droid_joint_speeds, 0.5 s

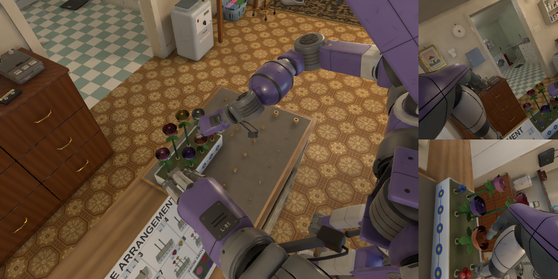R joints 92 27 -91 102 28 -67 34, 555 -14 167, 36 -32 -88, 72 70 4, 30, tips 15 15 124, 17 76 125, 6 43 74, -10 40 66. L joints 104 116 -51 124 125 -52 -6, 343 350 501, 40 -27 -88, -83 29 -47, 96, tips 15 12 123, 21 -106 124, 4 -106 125, -13 -107 122. Torso joints 486. Base. Camera 223 503 909, 33 -52 -78, -88 -46 -7

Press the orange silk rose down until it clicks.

[0.04, 0.01, 0.04, 0.04, 0.06, -0.05, -0.03, 0.69, 0.000, 0.000, 0.000, -0.005, 0.012, 0.000, 0.000, 0.000, 0.000, 0.000, 0.000, 0.000, 0.00, 0.00, 0.00, 0.00, 0.00, 0.00, 0.00, 0.00, 0.000, 0.000, 0.000, 0.000, 0.000, 0.000, 0.000, 0.000, 0.000, 0.000, 0.000, 0.000, 0.001, 0.000, 0.000, 0.000]
